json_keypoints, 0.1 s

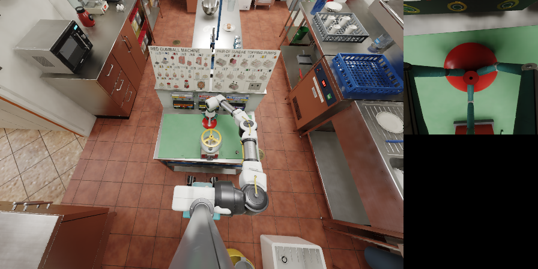R 656 -36 905, 0 0 -100, -53 -85 0, 28, tips 0 -20 167, 18 10 167, -18 10 167. Base. Camera 37 -2 2027, 40 3 -92, 6 -100 0
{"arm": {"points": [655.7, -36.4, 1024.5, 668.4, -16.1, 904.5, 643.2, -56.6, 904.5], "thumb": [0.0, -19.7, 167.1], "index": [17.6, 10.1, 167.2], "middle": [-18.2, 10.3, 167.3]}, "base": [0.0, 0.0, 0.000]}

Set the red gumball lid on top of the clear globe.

{"arm": {"points": [655.9, -36.3, 1026.1, 664.6, -22.3, 906.1, 647.4, -50.1, 906.1], "thumb": [0.0, -14.1, 164.5], "index": [11.5, 6.3, 164.1], "middle": [-10.8, 6.5, 163.6]}, "base": [0.0, -0.2, 0.000]}
